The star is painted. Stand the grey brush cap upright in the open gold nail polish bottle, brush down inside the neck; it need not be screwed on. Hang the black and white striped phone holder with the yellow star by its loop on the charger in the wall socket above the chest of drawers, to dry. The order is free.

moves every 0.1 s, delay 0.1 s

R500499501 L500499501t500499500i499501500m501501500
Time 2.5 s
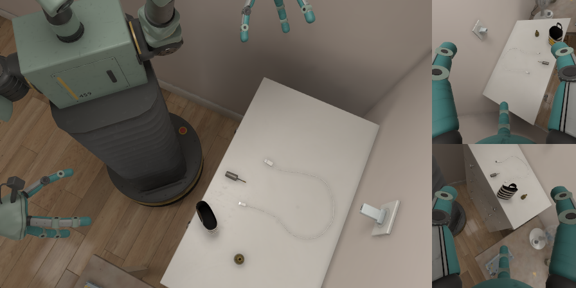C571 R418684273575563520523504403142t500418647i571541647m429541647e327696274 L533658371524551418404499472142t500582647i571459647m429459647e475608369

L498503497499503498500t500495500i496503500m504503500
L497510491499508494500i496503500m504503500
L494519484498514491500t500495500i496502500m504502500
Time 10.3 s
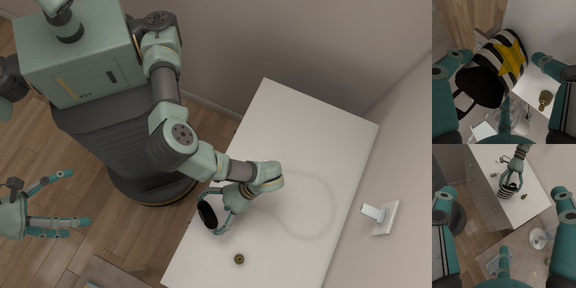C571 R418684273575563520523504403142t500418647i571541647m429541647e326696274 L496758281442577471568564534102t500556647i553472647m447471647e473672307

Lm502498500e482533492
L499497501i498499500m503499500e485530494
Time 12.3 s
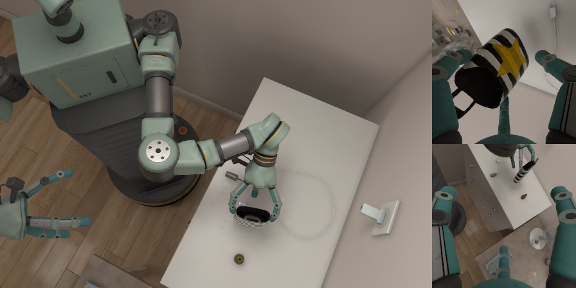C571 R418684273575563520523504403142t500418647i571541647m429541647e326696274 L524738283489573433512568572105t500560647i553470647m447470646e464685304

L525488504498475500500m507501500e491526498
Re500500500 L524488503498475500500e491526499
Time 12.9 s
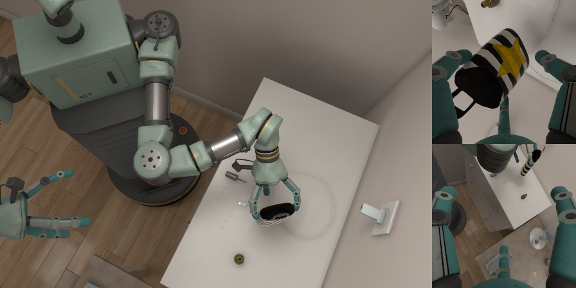C571 R418684273575563520523504403142t500418647i571541647m429541647e326696274 L536733284518571432482570569105t500560647i553470646m447470646e460696303

L525487503498475499500i492500501e496533503
L524488503498475499500e498531504
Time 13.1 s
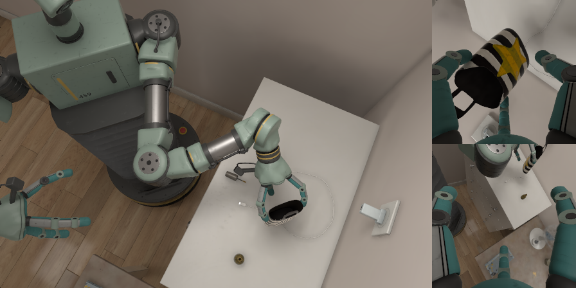C571 R418683273575563520523504403142t500418647i571541647m429541647e326696274 L542730284530571436470571564105t500560647i553470646m447470647e459704304

L524489502498475499500e500533505
L525488502498474499500i492501500e505537507
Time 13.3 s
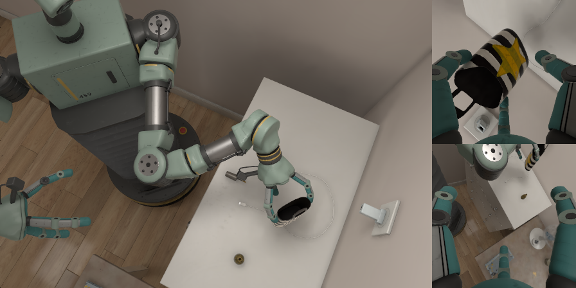C571 R418684273575563520523504403142t500418647i571541647m429541647e326696274 L545729284536570439464571561105t500560647i553470647m447469647e458706304

L525488502498474499500e511540509
L525488503498474499500e518542511
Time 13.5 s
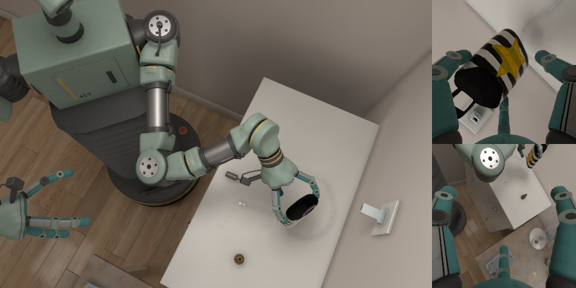C571 R418684273575563520523504403142t500418647i571541647m429541647e326696274 L549727284545570444456572554105t500560647i553470647m447469647e459711305

L525488502499475499500i492501500m509502500e523540512
L526488502499475499500e529537514
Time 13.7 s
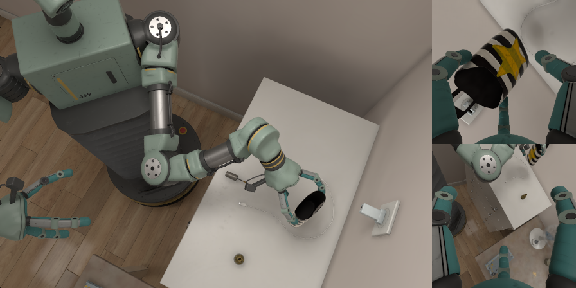C571 R418684273575563520523504403142t500418647i571541647m429541647e326696274 L554725285555569453448573545105t500560647i553470647m447469647e463721307

L529489499499477499500i491501500e536532515
L533491496499480499500e540522514
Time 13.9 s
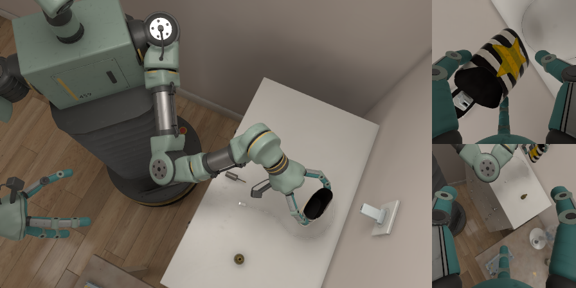C571 R418684273575563520523504403142t500418647i571541647m429541647e326696274 L558724285560569459444573540105t500560647i553470646m447470647e465723308

L533494493499486499500
L531497491
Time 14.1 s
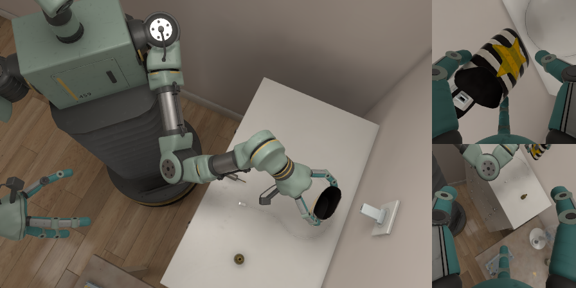C571 R418684273575563520523504403142t500418647i571541647m429541647e326696274 L563722284564568465440573533105t500560647i553470646m447470647e471727311

L522497493
L512498496i491502500m509502500
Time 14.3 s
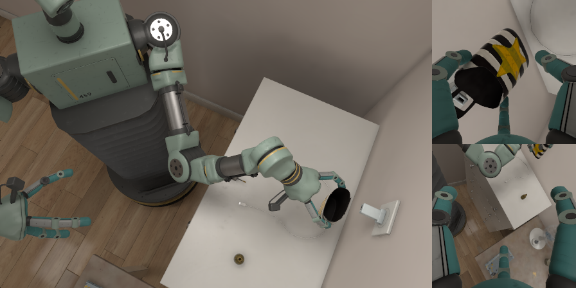C571 R418684273575563520523504403142t500418647i571541647m429541647e326696274 L568722282566568468439573530105t500560647i553470646m447470647e476728312

hold
Li490502500m510501500
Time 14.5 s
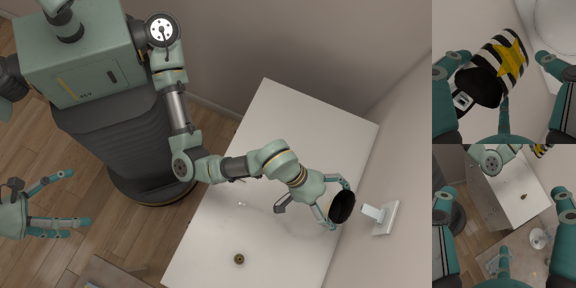C571 R418684273575563520523504403142t500418647i571541647m429541647e326696274 L570722281566568468439574530105t500560647i553470646m447470647e479728312

Lm510501500
hold
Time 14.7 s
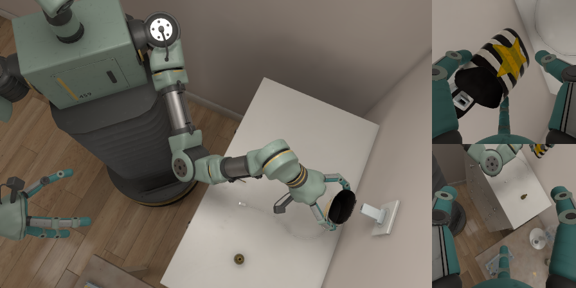C571 R418684273575563520523504403142t500418647i571541647m429541647e326696274 L570722281566568468439574530104t500560647i553470646m447470646e479728312

L502499502499500499500i490501501
L506498502498500498500
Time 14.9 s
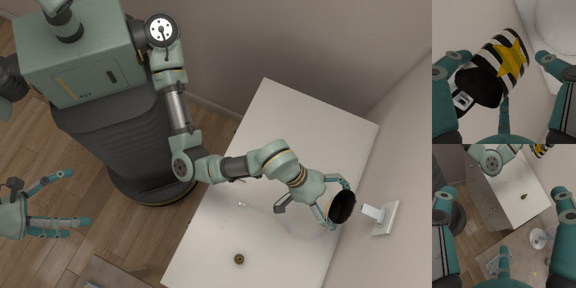C571 R418684273575563520523504403142t500418647i571541647m429541647e326696274 L570722281566568468439574530104t500560647i552470646m447470646e479728312

L509498502497500496500
L511498501497500496500m510501500
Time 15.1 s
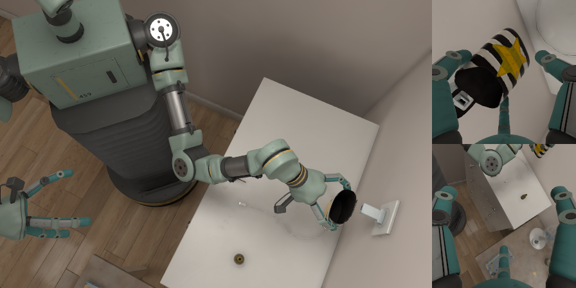C571 R418684273575563520523504403142t500418647i571541647m429541647e326696274 L571722281567566467440575529105t500560647i553470647m448470646e479728313

L511498500497500496500
L512499498i489502500
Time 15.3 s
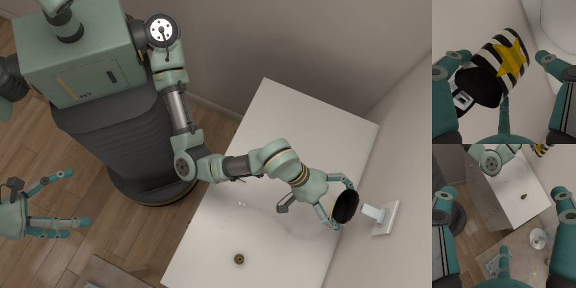C571 R418684273575563520523504403142t500418647i571541647m429541647e326696274 L573722281569564466442577528105t500560647i553470647m448470646e480729313

R500499502 L512499497
L513499496m511500500
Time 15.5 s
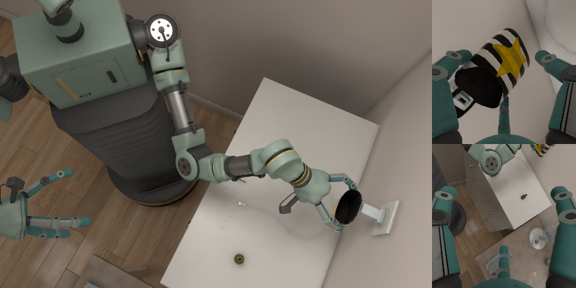C571 R418684273575563520523504403142t500418647i571541647m429541647e326696274 L575722281570563465443578527104t500560647i553470647m448470646e482730314

L513499495
L512500496
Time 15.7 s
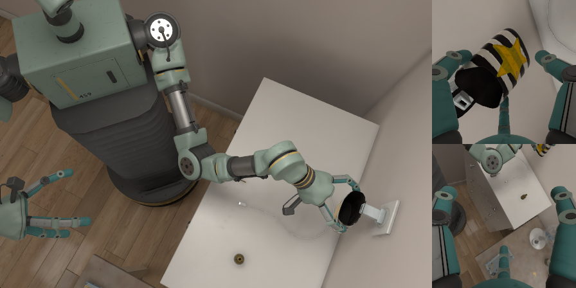C571 R418684273575563520523504403142t500418647i571541647m429541647e326696274 L577722280570563465443578527104t500560647i552470647m448470646e483730314

L509501497
L506500499m511501501
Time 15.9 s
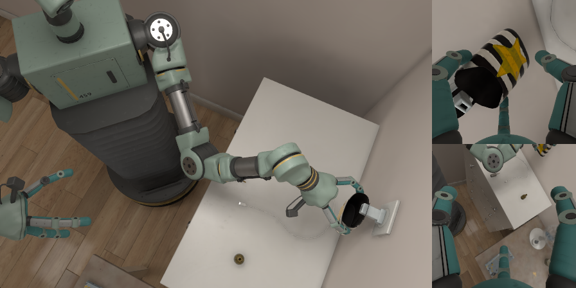C571 R418684273575563520523504403142t500418647i571541647m429541647e326696274 L579722279570563465443578527105t500560647i553470647m448470646e485729315

hold
Li489501500m511502501
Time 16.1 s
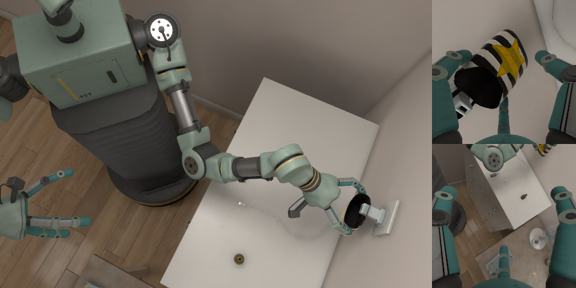C571 R418684273575563520523504403142t500418647i571541647m429541647e326696274 L580722278570563465443578527105t500560647i552470647m447469646e486729315

hold
Li488501500
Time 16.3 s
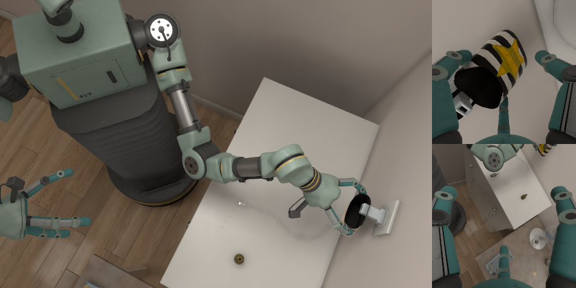C571 R418684273575563520523504403142t500418647i571541647m429541647e326696274 L580722278570563465443578527105t500560647i552470647m447469647e486729315

Lt500504500i492499501m508501501
Lt500513500i501494502m500496502
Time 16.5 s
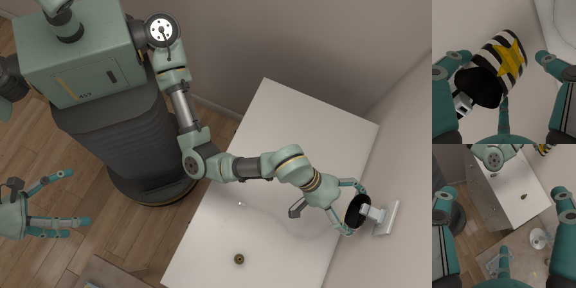C571 R418684273575563520523504403142t500418647i571541647m429541647e326696274 L580722278570563465443578527105t500560647i552470647m447469647e486729315

Lt500515500i505492502m495493502
Li507493501m493493501
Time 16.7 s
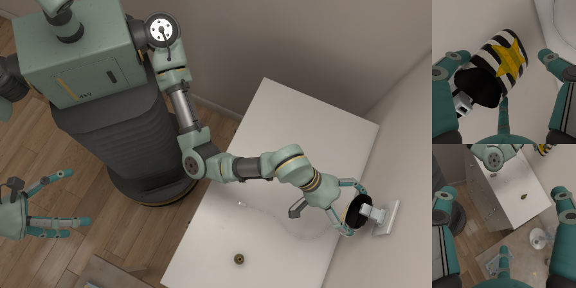C571 R418684273575563520523504403142t500418647i571541647m429541647e326696274 L580722278570563465443578527117t500570647i555465648m446465648e486729315

Li508496500m492496500
Li507500499m493499499
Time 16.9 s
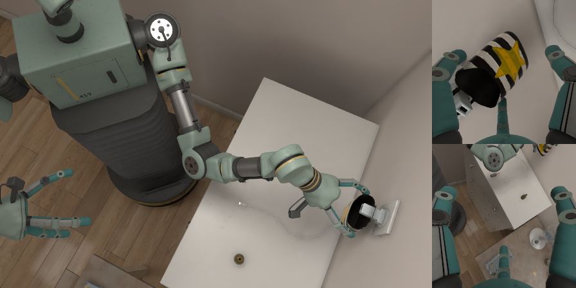C571 R418684273575563520523504403142t500418647i571541647m429541647e326696274 L580722278570563465443578527127t500575647i558462648m442462649e486729315

Li506501498m495501498
hold
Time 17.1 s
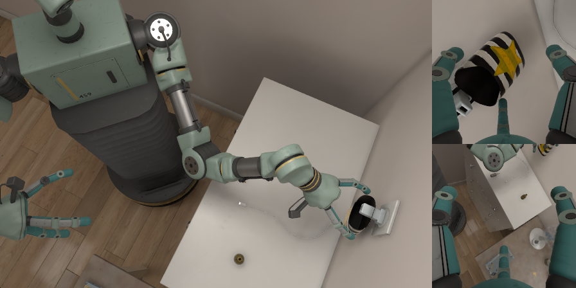C571 R418684273575563520523504403142t500418647i571541647m429541647e326696274 L580722278570563465443578527132t500575647i562462648m438462648e486729315

L498498502
L490490506
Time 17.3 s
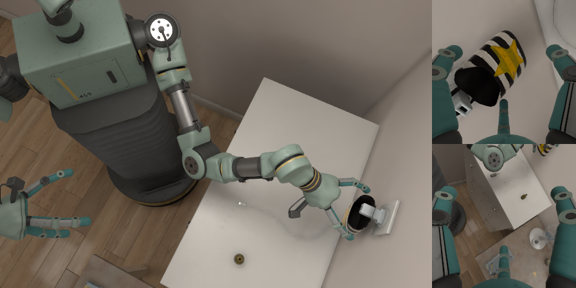C571 R418684273575563520523504403142t500418647i571541647m429541647e326696274 L580722278570563465443578527133t500575647i564462647m436463647e486729315

L479482512m499500500
L465476519
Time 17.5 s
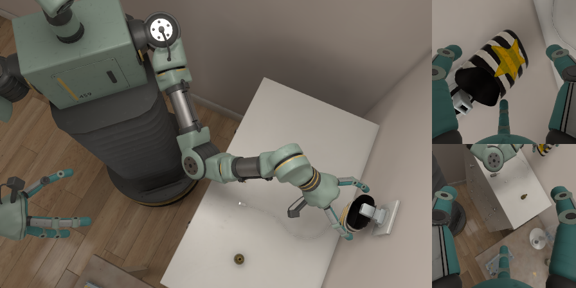C571 R418684273575563520523504403142t500418647i571541647m429541647e326696274 L579721279570563465443578527134t500575647i565462646m436463647e486729315

L455477523
L453483524
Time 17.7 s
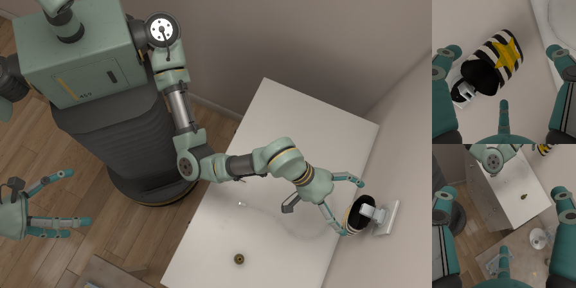C571 R418684273575563520523504403142t500418647i571541647m429541647e326696274 L573717282570563465444578527134t500575647i565462646m435463647e483728313

L458490522e470504495
L471495516e482507499
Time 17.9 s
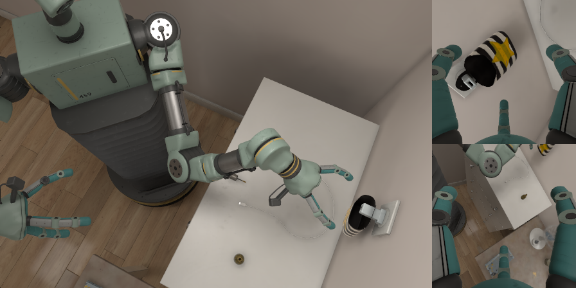C571 R418684273575563520523504403142t500418647i571541647m429541647e326696274 L565715285570562465444578527134t500575647i565462646m435463647e476727311

hold
hold
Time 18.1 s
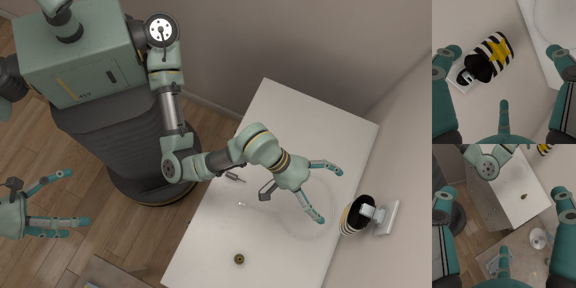C571 R418684273575563520523504403142t500418647i571541647m429541647e326696274 L560714288570562465444578527134t500575647i565462646m435463647e472729311

hold
hold
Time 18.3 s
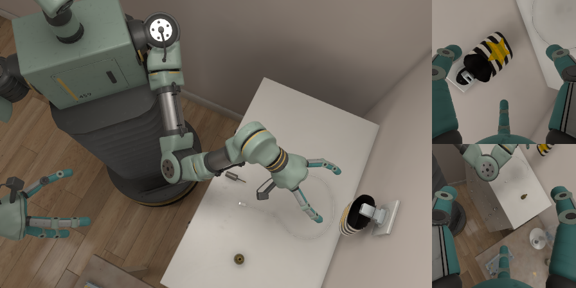C571 R418684273575563520523504403142t500418647i571541647m429541647e326696274 L560714288570563465443578527134t500575647i565462646m435463647e472729311

L500499502
hold
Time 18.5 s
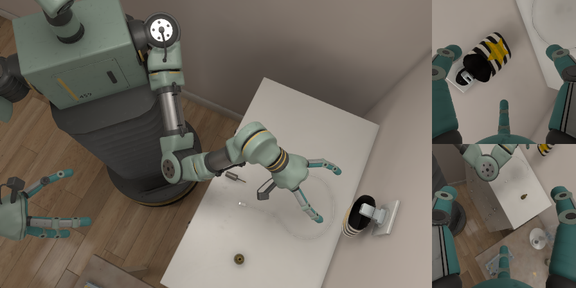C571 R418684273575563520523504403142t500418647i571541647m429541647e326696274 L560714288570563465443578527134t500575647i565462646m435463647e472729311

hold
hold
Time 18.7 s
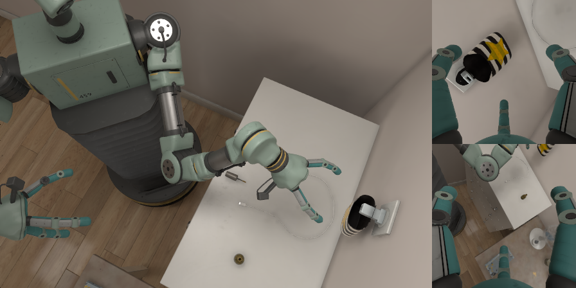C571 R418684273575563520523504403142t500418647i571541647m429541647e326696274 L560714288570563465443578527134t500575647i565462646m435463647e471729311

hold
R515509502501502503500t500506500i495497500m505497500 L506495515500502500500
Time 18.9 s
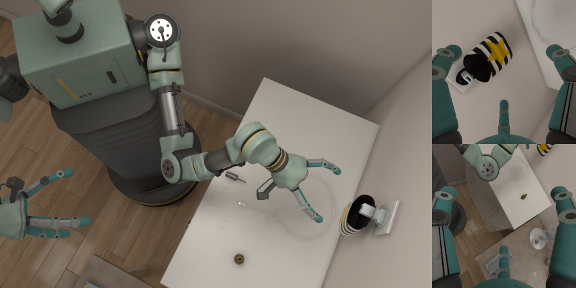C571 R418684273575563520523504403142t500418647i571541647m429541647e326696274 L560714288570563465443578527134t500575647i565462646m435463647e471729311

R531519502502505507500t500512500i490494500m510494500 L511490530500505500500
R548531504502507510500i490494500m510494500 L517485547500507500500
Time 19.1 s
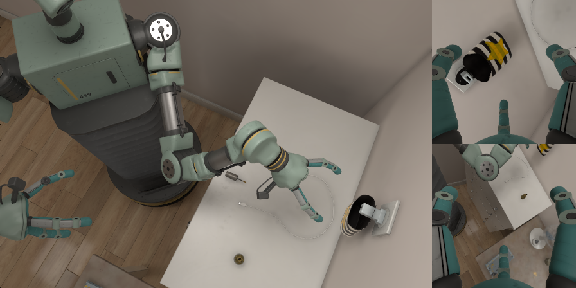C571 R420685273575563520522505403141t500421647i568539647m432539647e326696274 L560714290569563465444578528134t500575647i565462646m435463647e472728311

R557536506502509512500t500509499i491495499m509495499e549505488 L521483557500509500500
R561540509501509512500t500506500i491495500m509495500 L524482562500509500500
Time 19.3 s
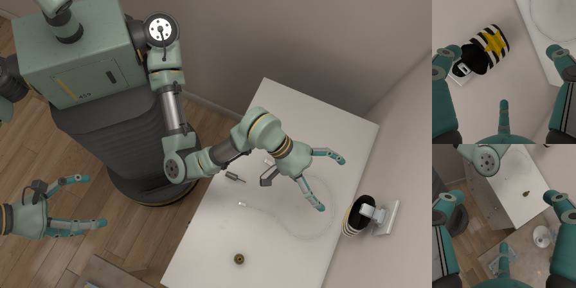C571 R427690273572567518518508402124t500430647i561535647m439535647e332696272 L563712297568563462445578530134t500575647i565462646m435463647e474726310

R561542511500510512500t500505500i490495500m510495500 L523481563500510500500
R559544514498510512500t500506500i490494500m510494500 L523481563500510500500
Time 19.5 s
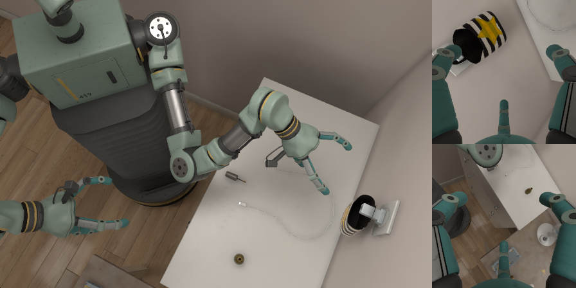C571 R437697274567572515512510401114t500433647i556532647m444532647e340697270 L567709307566563458447578533134t500575647i565462646m435463647e479720309

R557544517497510511500t500507500i490494500m510494500 L522480563500510500500
R555544521495509510500t500508500i490494500m510494500 L522480564500510500500
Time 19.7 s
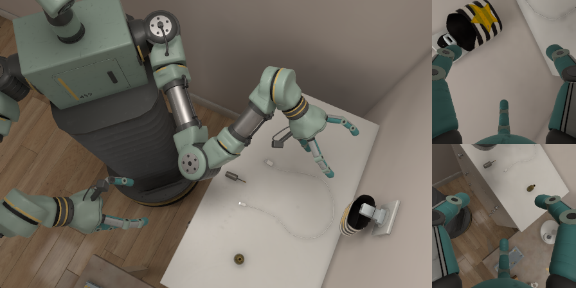C571 R449706277562578510505509401099t500438647i548528647m452528647e353698269 L571706319563563453449578536134t500575647i565462646m435463647e489705309

R553545524494509509500t500508500i490494500m510494500 L521480564500510500500
R552545527493508508500t500508500i490494500m510494500e558511506 L521481563501510500500
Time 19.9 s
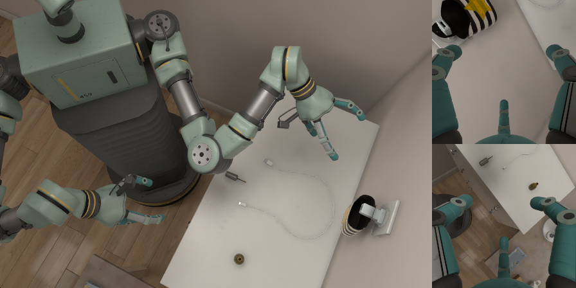C571 R456712279559581506501507400090t500442647i544525647m456525647e358698269 L574703326561562451450578538134t500575647i565462646m435463647e493699310

R550546530491507507500t500508500i490494500m510494500 L520482560501510500500
R548546533490506505500t500509500i489494500m511494500 L517484551501509499500
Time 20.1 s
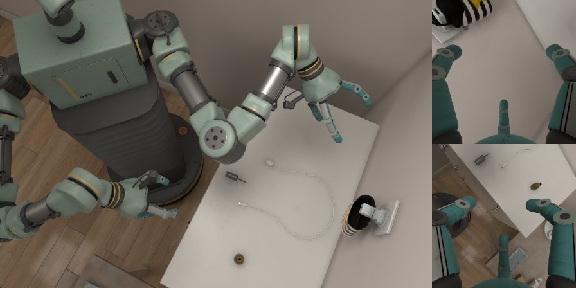C571 R464720283555583500496503400078t500447647i538522647m462522647e367699269 L578700336558563447452578541134t500575647i565462646m435463647e500685314

R546546535488505503500t500510500i489494500m511494500 L512488540500507499500
R543546538488504501500t500512500i490494500m510494500 L506492525
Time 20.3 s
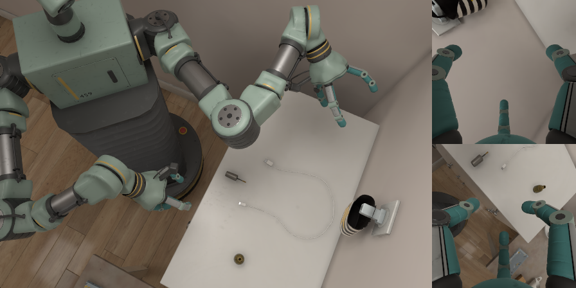C571 R474729289552585492492496400062t500454647i531518647m470518647e381701272 L581698346554562444455578544134t500575647i565462646m435463647e509669322

R541545540487503500500t500512500i495497500m505497500e552506519
R537546543486501498500t500512500i497498500m503498500e550496520
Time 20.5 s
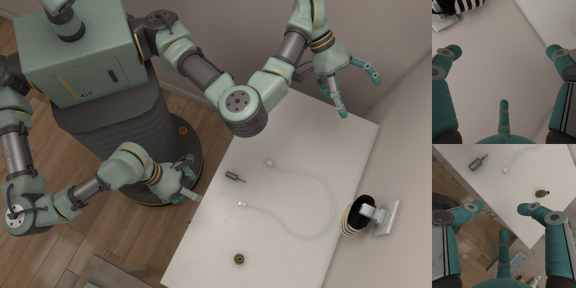C571 R481737295551585485490489401049t500461647i526515647m474515647e389703275 L582697349554562443456578544134t500575647i565462646m435463647e511666325

R535546546486499497500t500503499i498499499m502499499e550487522 L498497501501500500500
R531546549486496495500t500509497i486492494m514492494e548485524
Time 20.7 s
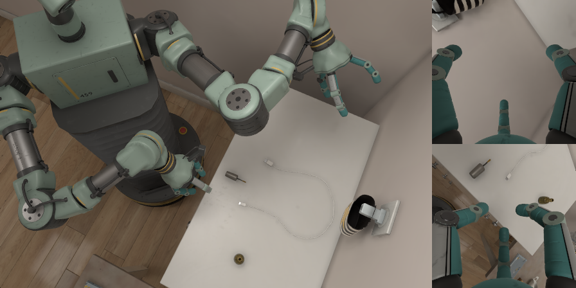C571 R486743300552583480489483402045t500466647i525515647m475515647e393703277 L582697349554562443456578544134t500575647i565462646m435463647e511666325

R527544550487494494500t500504500i499500500m501500500e547488527
R520538545489493494500t500503501i502501501m498501501e540497526
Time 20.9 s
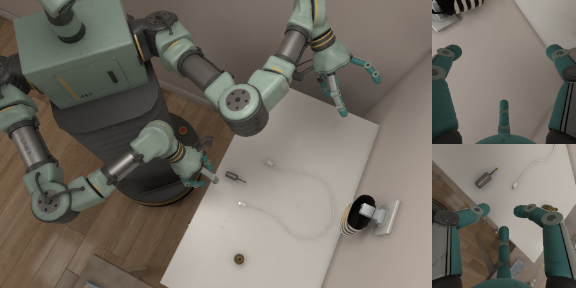C571 R492750308554580475491475403034t500469645i519511644m481511644e401700280 L582697349554563444456578545134t500575647i565462646m435463647e511666325

R514530537491493495500t500501502e532497522
R507519523e520500515
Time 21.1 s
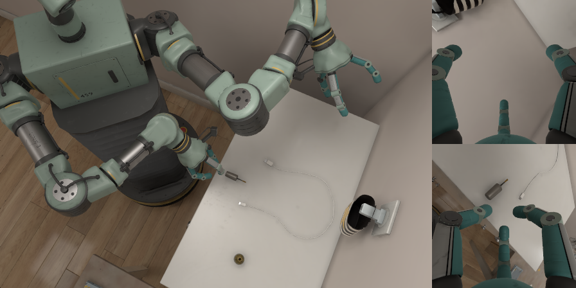C571 R495757315558577472494469405038t500471646i522513646m478513646e409698285 L582697349554563444456578545134t500575647i565462646m435463647e511666325

R502509512e510498508
hold
